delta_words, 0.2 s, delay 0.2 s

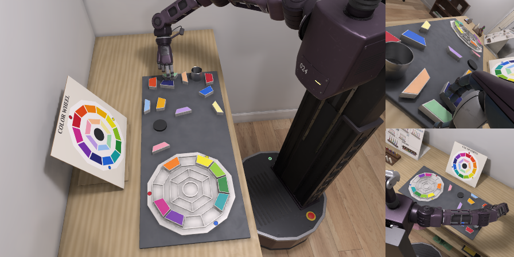R -111 847 918, 0 100 0, 9 0 -100, 41, tips 13 12 105, 20 66 105, 5 66 106, -8 33 56, -18 33 50. Base. Camera 893, -1 81 59, 100 2 0

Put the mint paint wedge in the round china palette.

R left 1 down 19 near 1 tipaway 0 close 7t500506499i499497500m500496499r500500499l500500499 B500500500
